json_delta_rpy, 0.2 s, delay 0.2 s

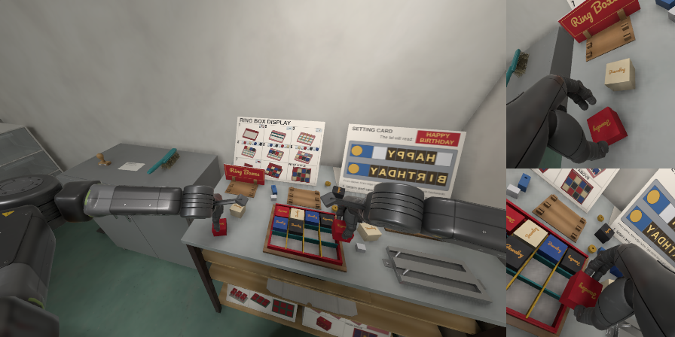R 475 -146 119, -1 0 -100, 100 -2 -1, 44, tips 15 17 124, 23 76 125, 6 75 125, -10 41 57, -21 41 52. L 448 245 64, 0 1 -100, -93 -36 0, 56, tips 14 -11 125, 24 -82 126, 6 -82 126, -10 -40 66, -21 -39 59. Base. Head 15 31. Camera 116 24 542, 79 22 -58, 26 -97 -2

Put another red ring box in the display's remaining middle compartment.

{"right": {"position": {"x": 8.4, "y": 22.1, "z": -12.6}, "rotation": {"roll": 0.0, "pitch": -0.1, "yaw": 0.3}, "grip": 0.30, "little": {"little_x": -0.4, "little_y": 0.8, "little_z": -1.2}}}
